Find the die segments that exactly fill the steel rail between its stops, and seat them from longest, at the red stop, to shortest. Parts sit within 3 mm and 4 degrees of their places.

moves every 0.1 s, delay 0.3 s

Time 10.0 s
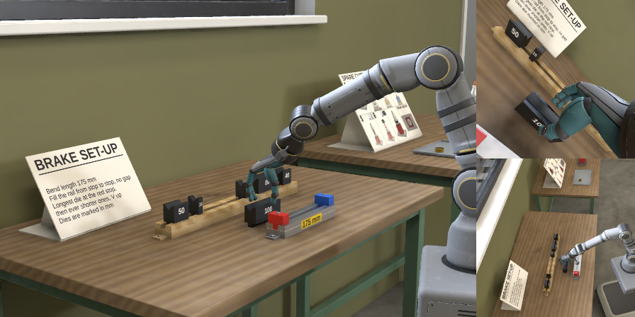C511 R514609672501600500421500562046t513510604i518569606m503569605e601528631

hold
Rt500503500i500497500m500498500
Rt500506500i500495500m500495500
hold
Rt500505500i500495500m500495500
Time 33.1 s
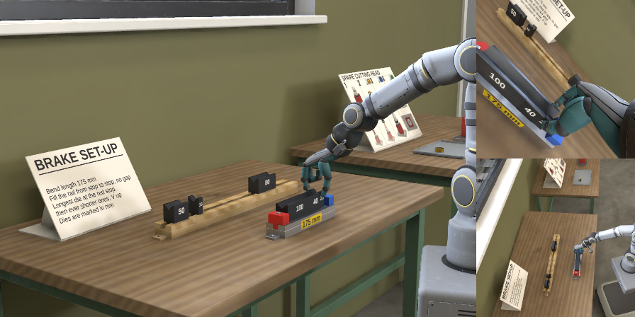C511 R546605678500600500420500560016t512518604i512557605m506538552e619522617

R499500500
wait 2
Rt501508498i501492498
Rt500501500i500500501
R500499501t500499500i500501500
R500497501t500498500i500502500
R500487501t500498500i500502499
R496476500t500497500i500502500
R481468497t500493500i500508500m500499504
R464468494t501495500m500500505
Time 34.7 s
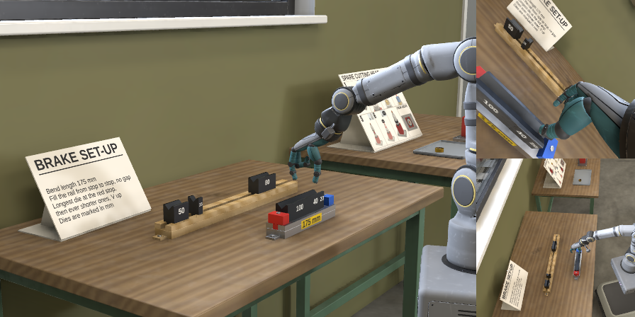C511 R534594676500600500420500560029t513511605i512567605m506537558e616522622

R425501487
R425501486e445533526
R425501486
R426502487
R430506488
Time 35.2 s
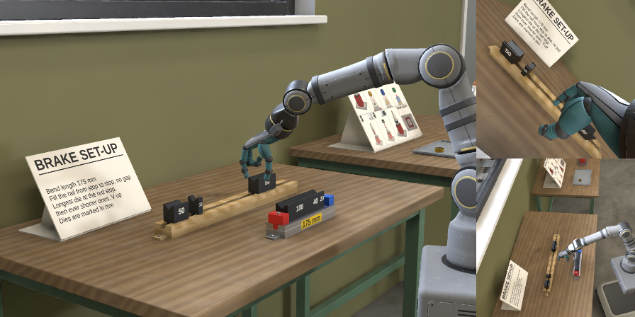C511 R504593671501600500420501560028t513511605i513568605m506536562e598531637

R447514490
R466520493
R484518496
R493511499
hold
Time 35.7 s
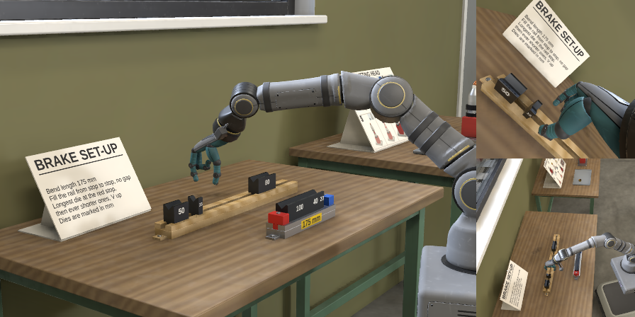C511 R477595667501600500420501560028t513511605i513568605m506536562e576549639

R499502500500500500500
hold
hold
hold
R501506501
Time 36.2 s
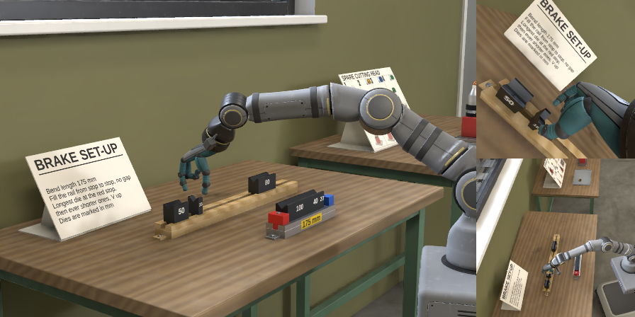C511 R474599666500600500420500560028t513511605i513568605m506536562e574551639

R501512501t500503500i500497500
R501516501t500505500i500495500
R501516500t500505500
R502512500t500505500i500495500
R501506500t500504500i500494500
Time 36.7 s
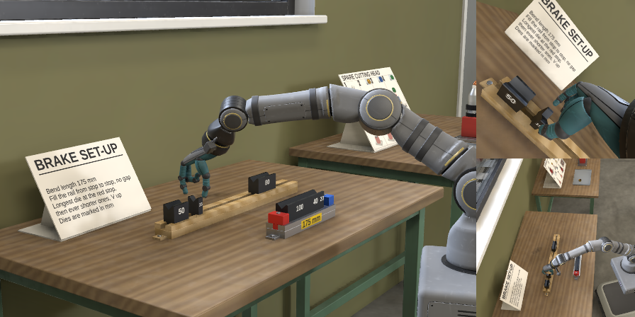C511 R474602666500600500420500560026t513512605i513565606m506536562e574551639

Rt500504500
Rt500504500
Rt500501500i500500499
Rt500505499i500493499m500500499
Rt500510498i501487497m500500498
R500498500t501515497i502483496m500500497
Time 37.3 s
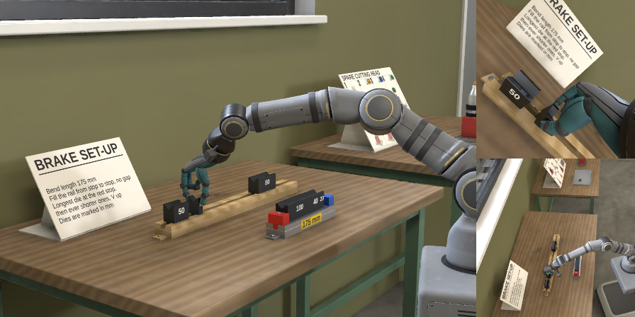C511 R475605666500600500420500560016t513519605i513559605m506536562e574551639

R500489500m500500497
R501478501t501515496i502484495m500500497
R505464502m500500497
R512456505
R528461511t501516496m500500497
R544472517
R557485522
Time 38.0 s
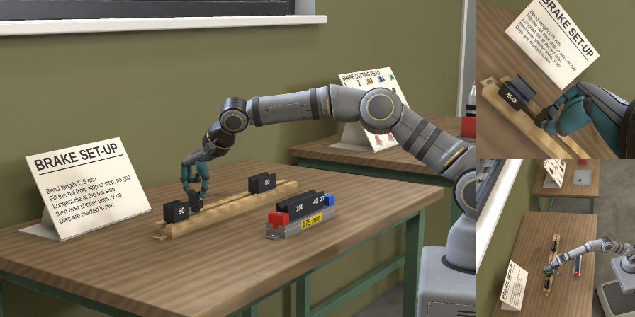C511 R475598666500600500420500560016t513518605i512558605m506536557e576549639

R563493525m500500498
R565497525
R566499525
R566499525
R566500526i503485496m500501499
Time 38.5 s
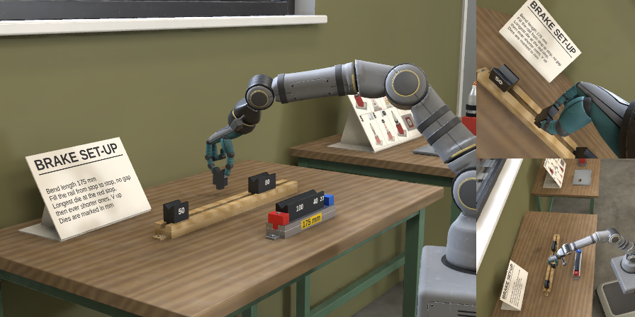C511 R494589674500600500420499560016t513518604i512557605m506536554e595534639

R566500526
R566500525
R566499522
R565500517
R561502502
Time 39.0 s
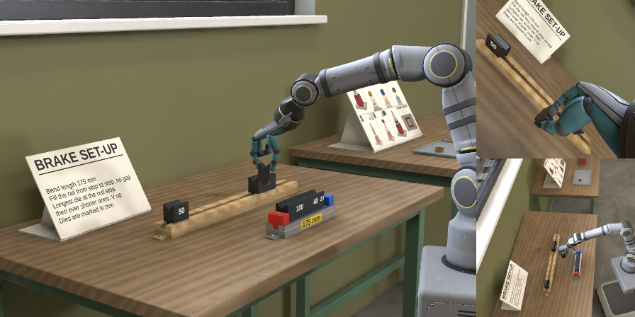C511 R524589684500600500420499560016t513519604i514558605m506537553e612525631

R554505489
R539512484
R523517488
R511515494
R504509498
